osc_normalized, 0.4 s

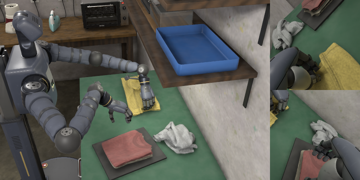R 437 -229 944, 0 0 -100, 100 1 0, 52, tips 15 13 125, 21 81 125, 4 81 125, -13 81 121, -28 83 110. L 621 -3 816, 0 0 -100, -1 100 0, 0, tips 14 -43 124, 21 -60 124, 4 -56 126, -13 -53 121, -28 -55 110. Base. Camera 297 -1311 1856, 17 81 -56, 98 -21 -2

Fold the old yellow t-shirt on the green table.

[0.000, 0.000, 0.000, 0.000, 0.000, 0.000, -0.10, 0.000, 0.000, 0.000, 0.000, 0.000, 0.000, 0.000, 0.000, 0.000, 0.000, 0.000, 0.000, 0.000, 0.000, 0.000, 0.005, 0.004, 0.033, 0.000, 0.000, 0.000, 1.00, 0.000, 0.000, 0.000, 0.000, 0.000, 0.000, -0.002, 0.002, 0.006, 0.000, 0.000, 0.000, 0.000, 0.000, 0.000, 0.000, 0.000, 0.000]
